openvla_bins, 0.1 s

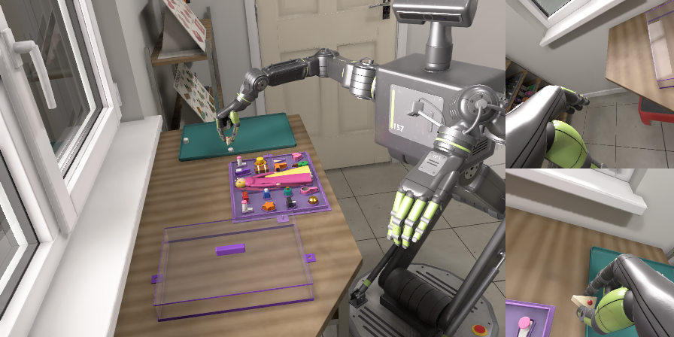R -85 -106 1591, 4 98 21, -98 -1 21, 5, tips 15 33 124, 16 59 125, 7 46 63, -10 42 56, -22 42 51. L 296 96 826, 11 86 49, 82 -36 45, 96, tips 15 12 123, 21 -106 124, 4 -106 125, -13 -107 122, -28 -104 102. Base. Camera 762, -11 -86 -49

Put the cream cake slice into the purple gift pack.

136 128 125 125 109 117 0 128 128 128 128 128 128 128 128 128 128 128 128 128 128 128 128 128 128 128 128 128 255 128 128 128 128 128 128 128 128 128 128 128 128 128 128 128 128 128 128
